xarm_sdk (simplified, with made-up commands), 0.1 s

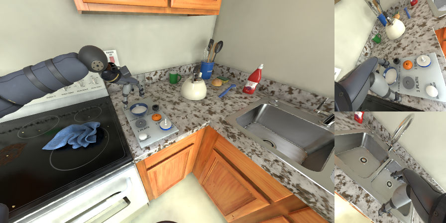R 252 -561 192, 0 0 -100, 71 -71 0, 96, tips 15 -12 123, 21 106 124, 4 106 125, -13 107 122, -28 104 102. L 561 189 165, 0 0 -100, -91 42 0, 92, tips 15 8 124, 23 -98 126, 6 -101 125, -10 -40 66, -21 -39 59. Base. Head 4 39. Camera 135 6 447, 78 5 -63, 7 -100 0
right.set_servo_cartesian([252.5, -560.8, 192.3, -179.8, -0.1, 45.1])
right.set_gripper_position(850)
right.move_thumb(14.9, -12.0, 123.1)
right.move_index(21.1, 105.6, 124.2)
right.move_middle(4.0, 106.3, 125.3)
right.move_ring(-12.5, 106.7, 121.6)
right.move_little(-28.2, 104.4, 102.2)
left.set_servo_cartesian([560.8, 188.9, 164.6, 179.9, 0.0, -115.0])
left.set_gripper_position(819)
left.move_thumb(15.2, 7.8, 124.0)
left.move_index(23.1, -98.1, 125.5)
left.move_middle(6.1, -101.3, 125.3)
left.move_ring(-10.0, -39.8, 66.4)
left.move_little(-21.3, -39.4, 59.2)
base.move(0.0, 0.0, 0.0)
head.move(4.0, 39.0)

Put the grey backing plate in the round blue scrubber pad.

right.set_servo_cartesian([252.9, -560.8, 192.2, -179.8, -0.1, 45.1])
left.set_servo_cartesian([561.2, 186.4, 133.4, 179.9, 0.0, -115.0])
left.set_gripper_position(708)
left.move_thumb(15.2, 1.3, 124.3)
left.move_index(24.2, -94.1, 125.3)
left.move_middle(6.2, -93.1, 125.3)
left.move_ring(-10.1, -39.8, 66.2)
left.move_little(-21.0, -39.5, 59.3)
head.move(3.8, 39.0)
